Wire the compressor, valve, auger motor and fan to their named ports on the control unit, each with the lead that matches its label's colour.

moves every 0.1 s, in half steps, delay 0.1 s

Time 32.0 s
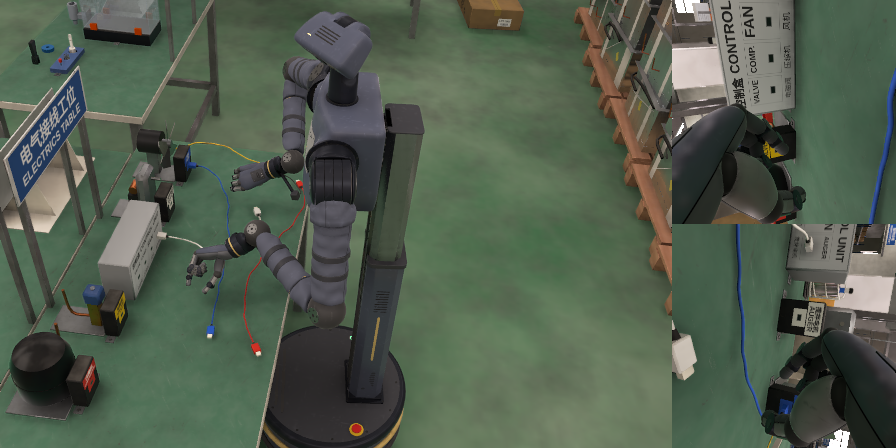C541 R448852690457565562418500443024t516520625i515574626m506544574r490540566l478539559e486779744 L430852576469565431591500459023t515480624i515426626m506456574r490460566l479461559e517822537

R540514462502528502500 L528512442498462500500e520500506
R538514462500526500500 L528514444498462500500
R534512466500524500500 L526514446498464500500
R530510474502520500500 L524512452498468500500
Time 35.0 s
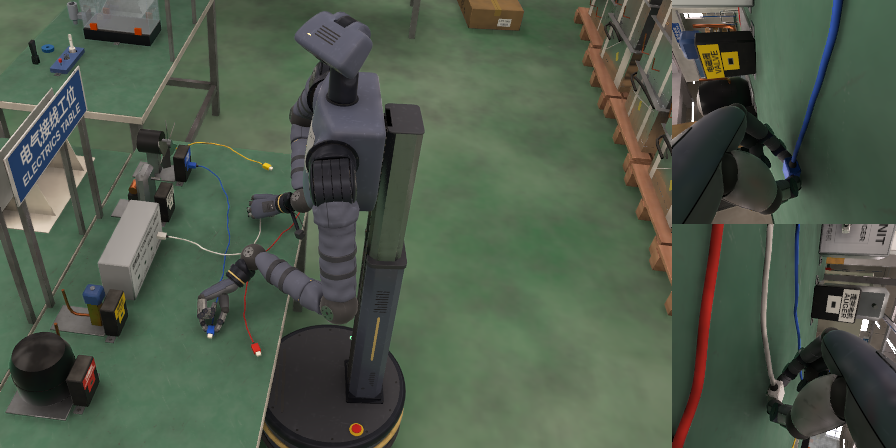C541 R460868680475564572405500468006t515532624i516562625m506544572r490540563l478540557e493804727 L439868558500564423600500500005t515468624i516439625m506456571r490460563l479461557e523823541

Rm500500497r500500497l501501498 Li502518493m500500497r500500497l500500498
Rm500500497r500500497l500500498 Lm500500497r500500497l500500498
R500498500 L500498500500502500500
R500486500500498500500m500500497r500501497l500500498 L502478500500506500500m500500497r500499497l500499498
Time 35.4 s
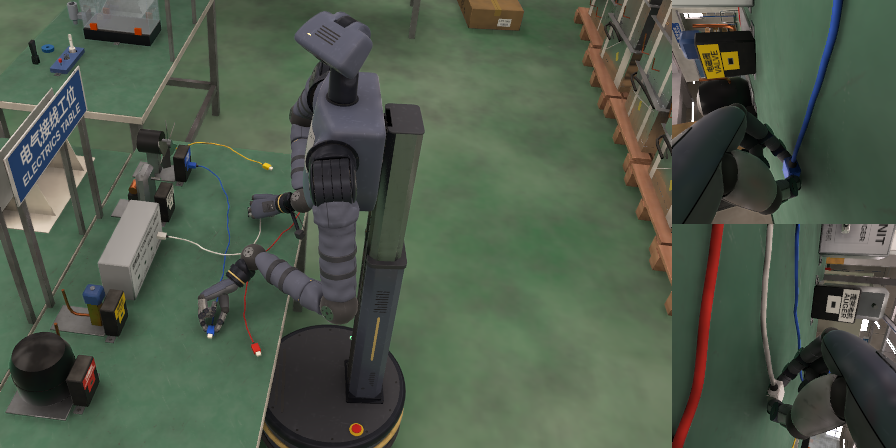C541 R460868680475564572405500468005t515532624i516561625m506544568r490540560l479541554e493804727 L439868558500564423600500500005t515468624i515439625m506456567r490460559l479460554e523823541

R500472500500494500500 L502456502500512500500
R498456500500490500500m500500497l500501498 L496444512500520500500
R492448500500486500500m500500497r499501499 L490444526500530500500m500499498r499499499l500499499
R478456498500480500500 L484460538500536500500e488490470
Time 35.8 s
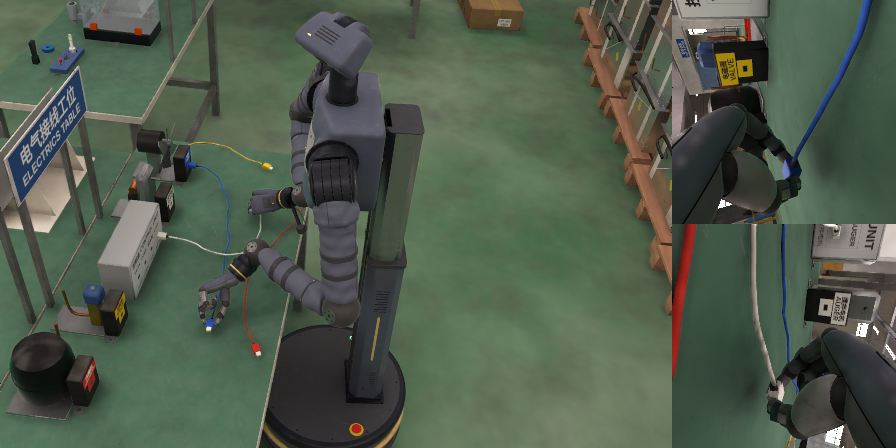C541 R460862680472565571407500463005t515533624i516561625m507544565r490541557l479541552e493802730 L439860559493564424600500491005t515468624i515439625m506456564r490459557l479459552e524821537

R466468496500474500500 L478478546500538500500e480492474
R462480494500472500500t503518494m500501500r500502499 L474488548500538500500e478496480
R460488494500472500500 L476492550500536500500e478496482
R458492496500474502500 L476494550500538500500
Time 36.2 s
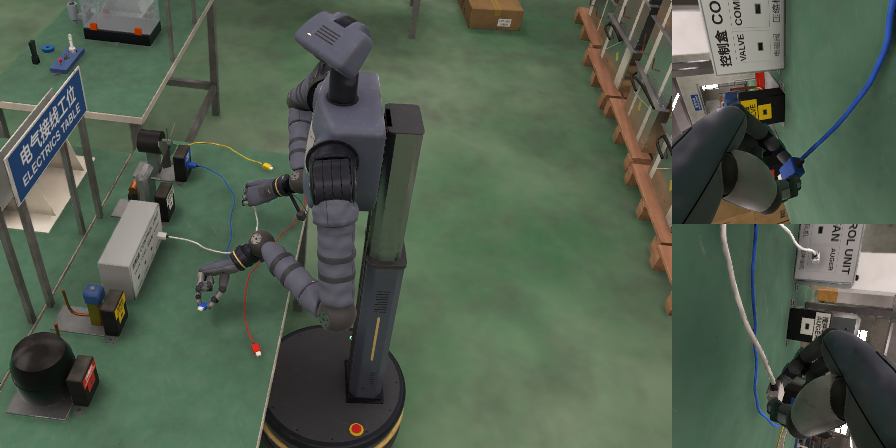C541 R452854679458565564416500445006t515533624i516561625m507545563r490543556l478542551e490793737 L433854570470564430592500460006t515468624i515439625m506455563r490458556l478459551e519820531

R458492496500474502500 L476494550502538500500
R460492496500472500500e484460522 L476492550502538500500
R460492496500472500500 L476492548500538500500
R458492496500472500500 L474494548500538500500
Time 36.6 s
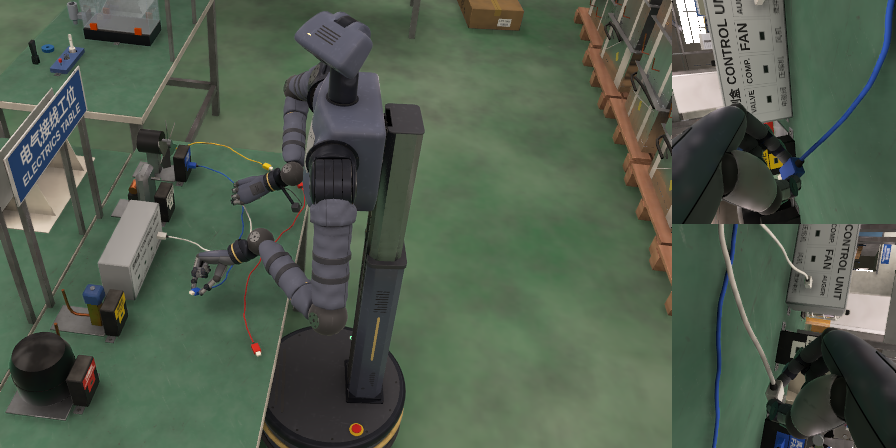C541 R444853677447564556428500431006t516533624i516562625m507545563r490543556l478542551e487787741 L428853580453564439579500438006t515468624i515439625m506455563r490458556l478459551e515819528

R458492496500472500500 L474494548502538500500
R458492496498472500500 L476494548502538500500
R458494496498472500500 L476494548500538500500
R456492496500472500500 L474492548500538500500
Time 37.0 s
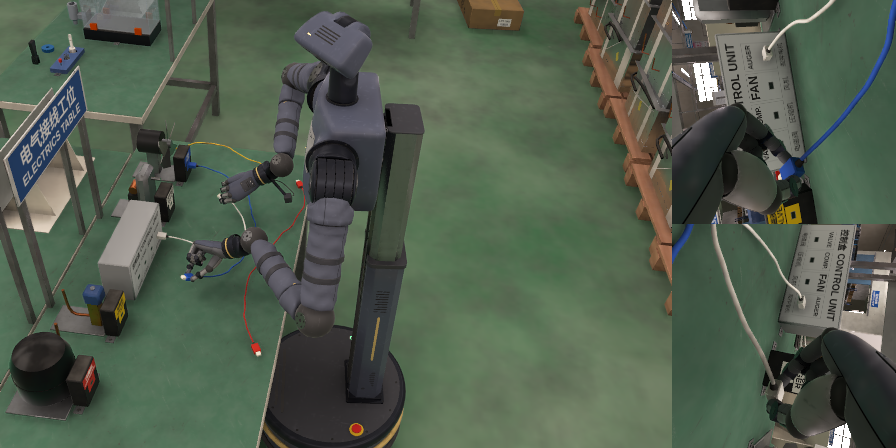C541 R434851676436564543444500417006t516533624i516562625m507545563r490543556l478542551e486779745 L422851591438564455558500419006t515468624i515439625m506455563r490458556l478459551e507817525

R456492496500472500500 L472492546502538500500
R456492496500472500500 L474494548502538500500
R458492496500472500500 L474494548500538500500
R458492496498474500500 L472492546500538500500
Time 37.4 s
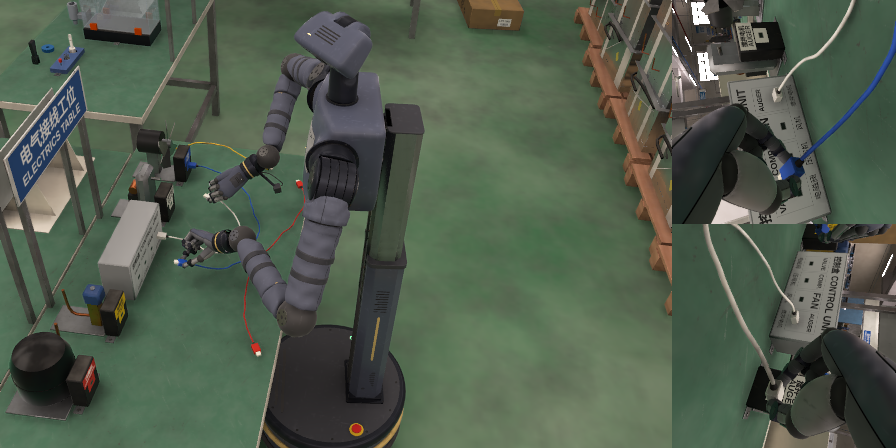C541 R424850674429564529462500407006t516533624i516562625m507545563r490543556l478542551e485772747 L416850603427564475532500405006t515468624i515439625m506455563r490458556l478459551e495813522

R458494496498474500500 L472492546502538498500
R462494496500476498500 L474494546502536498500
R466494498500478498500e486484500 L474494542500534500500
R474494498500484500500 L480494534500526500500
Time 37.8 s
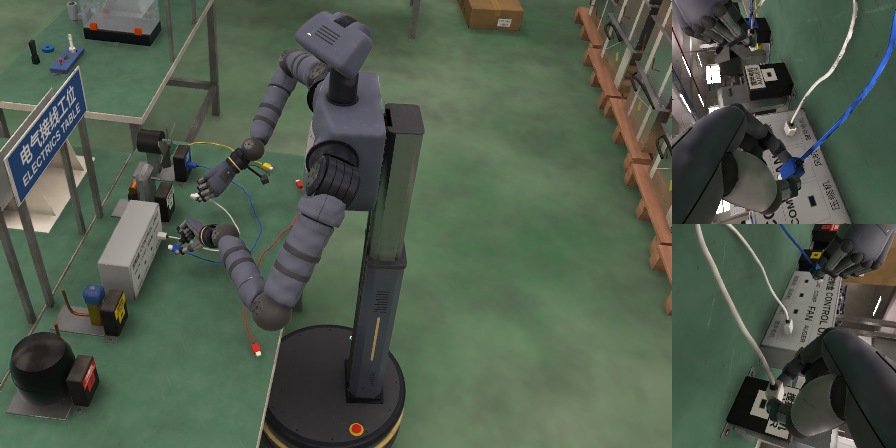C541 R415848673425564514481500402006t516533624i516562625m507545563r490543556l478542551e483769748 L409848614423564496505500400006t515468624i515439625m506455563r490458556l478459551e480807521

R484496498500490500500 L488494522502518498500
R494498498 L496498512502510498500
R500500498500498500500
L500500500
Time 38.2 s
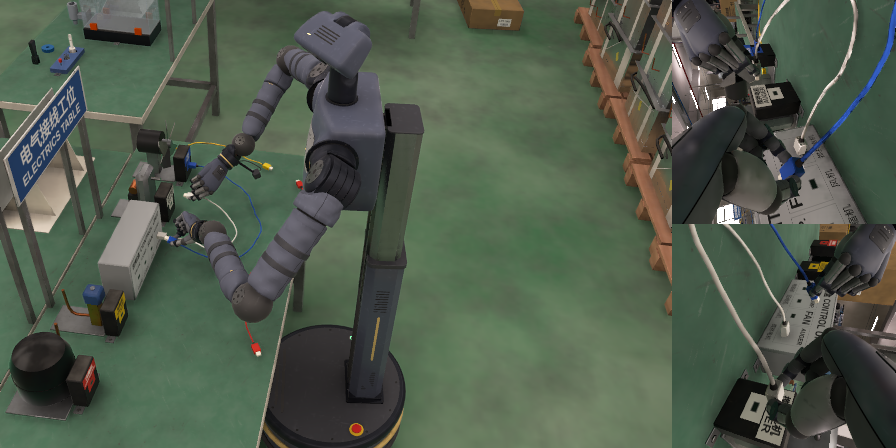C541 R411847673424564508490500401006t516533624i516562625m507545563r490543556l478542551e482767748 L406848620424564508490500400006t515468624i515439625m506455563r490458556l478459551e471801521

hold
L500502498t502483494i503516495r500499499
L502520498t502486495i502513496
L504540500t502488497i502511497
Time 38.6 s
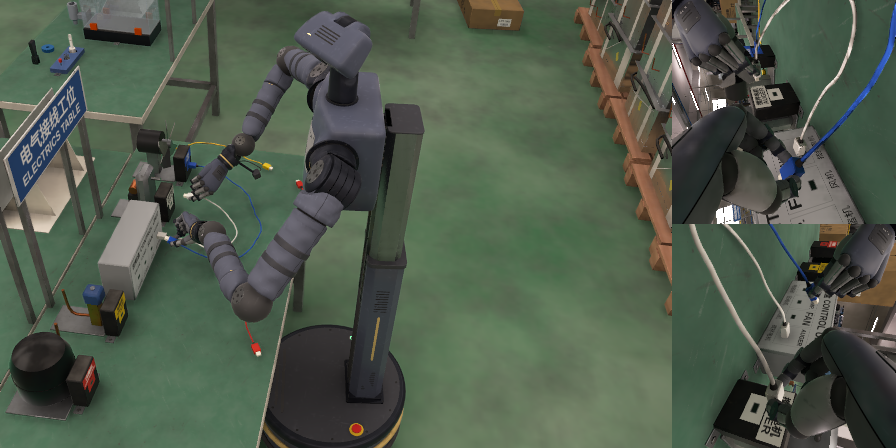C541 R411848673424564508490500400006t516533624i516562625m507545563r490543556l478542551e482767748 L406848620424565508490500400006t515467624i516438625m506455563r490458556l478459551e471801521

L506558500t501490497i501510497
L508568498t501491497i501509497
L506560500t501491498i501508498
L504544500t501492498
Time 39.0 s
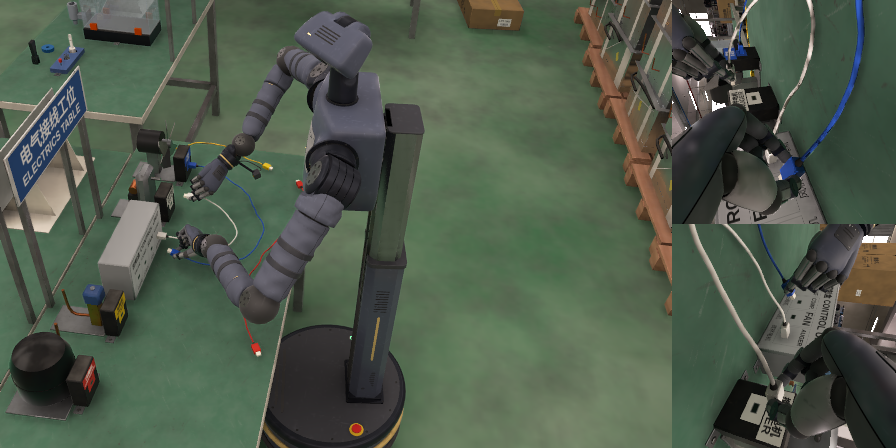C541 R411848673424564508490500400006t516533624i516562625m507545563r490543556l478542551e482767748 L408861620424565508490500400006t515468624i515438625m506455563r490457556l478459551e475806524

L500534500i501507498
L500526500t501493498
L500514500
L502506498m500500501r500500501
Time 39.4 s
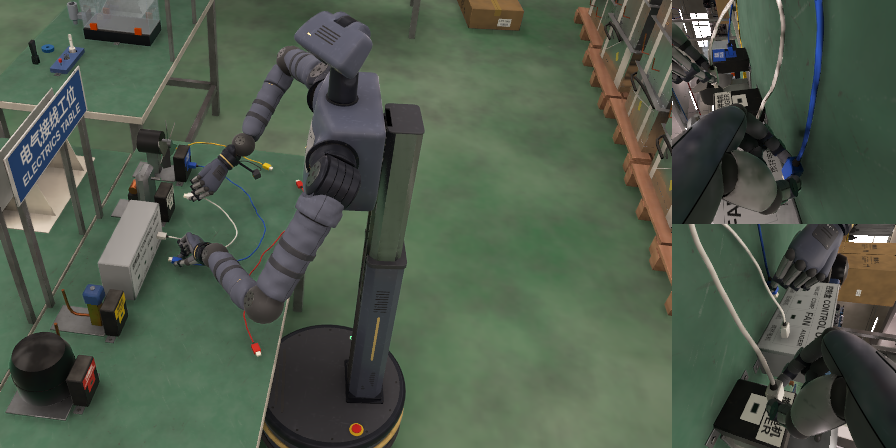C541 R411848673424564508490500401006t516533624i516562625m507545563r490543556l478542551e482767748 L407868620424564508490500401006t515468624i515438625m506455563r490457556l478459551e477809527

hold
L502504498i501507498
hold
hold
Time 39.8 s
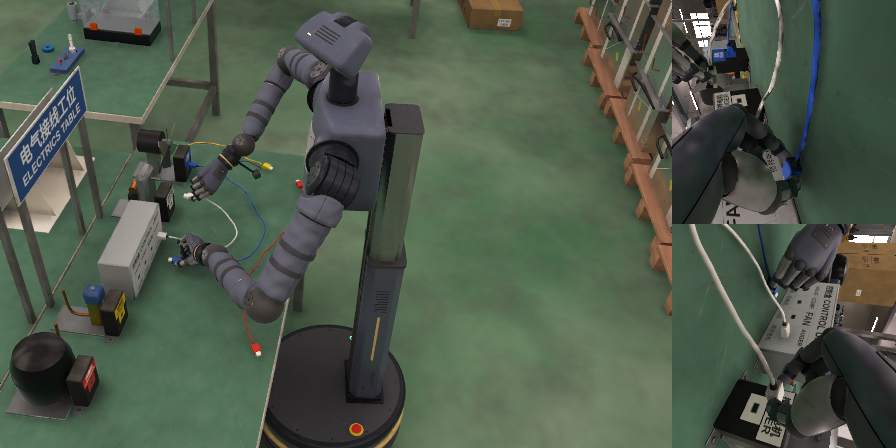C541 R411848673424564508490500401006t516533624i516562625m507545563r490543556l478542551e482767748 L407868620424564508490500401006t514468624i515438625m506455563r490457557l478459551e477809527

Lt502491498i501509498m500500501l500500501
Lt503485495i503515495r500500501
Lt503481493i503519493
L502500498m500500499r500500499l501500499
L502482498t503481494i503519493
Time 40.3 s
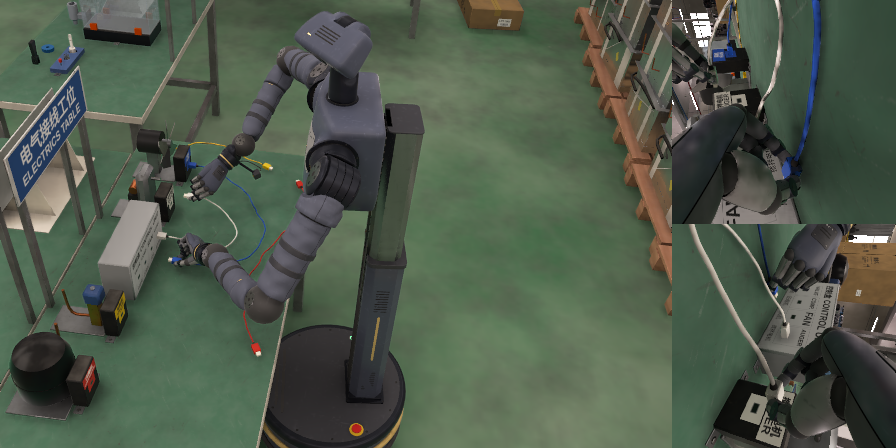C541 R411848672424564508490500400006t516533624i516561625m507545563r490543556l478542551e482767748 L408868620424564508490500400005t515467624i515438625m507455564r490458557l478459552e477809527

L500456500r500499499
R500498500 L496430500r500499499
L496418500
L494428500
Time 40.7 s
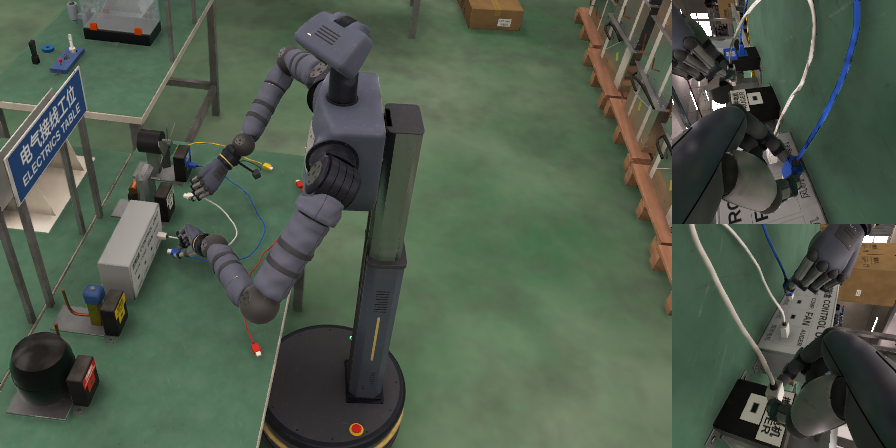C541 R411847673424564508490500401006t516533624i516562625m507545563r490543556l478542551e482767748 L407857620424564508490500400005t515467624i515438625m507455563r490457556l479459551e475806524

L494448502
L496474500
L498492500
hold
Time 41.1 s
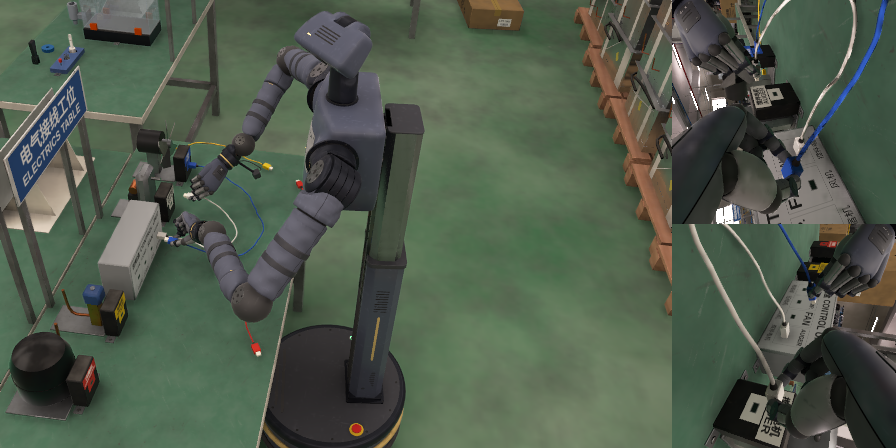C541 R411847673424564508490500401006t516533624i516562625m507545563r490543556l478542551e482767748 L406848620424565508490500400005t515467624i515438625m507455563r490457556l479459551e471801521

hold
R494510500 L494508502500502496500
R486520502 L486516502500504488500
R478530502500498498500 L478524502500504480500
R472534502 L472530502500504476500
